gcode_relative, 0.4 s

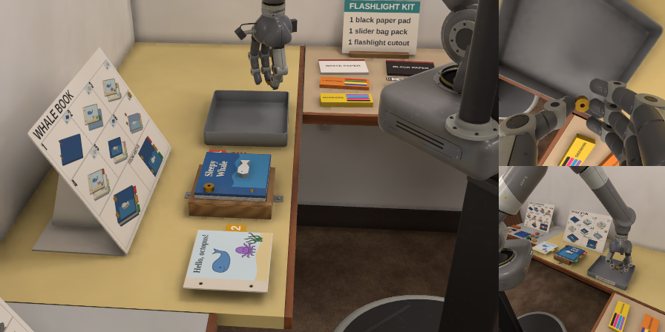R 615 69 113, 3 0 -100, 97 -25 3, 18, tips 0 -21 176, 30 19 177, 0 20 178, -30 18 177. Base. Camera -636 1039 804, 69 -50 -52, -59 -81 -1

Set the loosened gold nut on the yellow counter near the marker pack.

G91 G1 X67.7 Y-62.9 Z-9.1 A0.3 B1.3 C-1.2 S2.7
